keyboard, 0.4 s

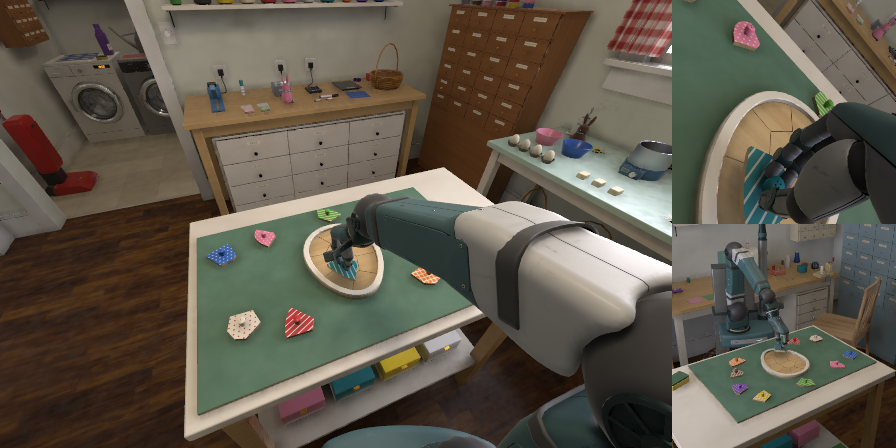R 20 497 433, 6 100 -5, -38 7 92, 10, tips 15 34 125, 24 59 126, 6 60 126. Base. Camera 574, 0 66 75, 100 0 0

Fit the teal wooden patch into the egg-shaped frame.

> a2 s2 x10
